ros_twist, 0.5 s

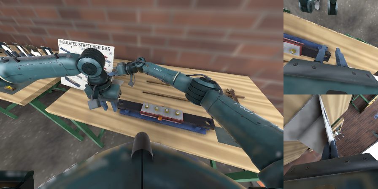R 586 195 129, 11 92 -37, -81 29 50, 3. L 352 136 120, 0 0 -100, 14 99 0, 32. Base. Head 0 46. Camera 110 0 454, 70 0 -72, 0 -100 0

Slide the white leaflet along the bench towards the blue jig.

right_twist: {linear: {x: -0.016, y: -0.099, z: 0.000}, angular: {x: 0.00, y: 0.00, z: 0.00}}
right_gripper: {position: 0.000}
left_twist: {linear: {x: 0.000, y: 0.000, z: 0.000}, angular: {x: 0.00, y: 0.00, z: 0.00}}
left_gripper: {position: 0.032}
cmd_vel: {linear: {x: 0.000, y: 0.000}, angular: {z: 0.000}}
head: {pan: 0.00, tilt: 0.00}
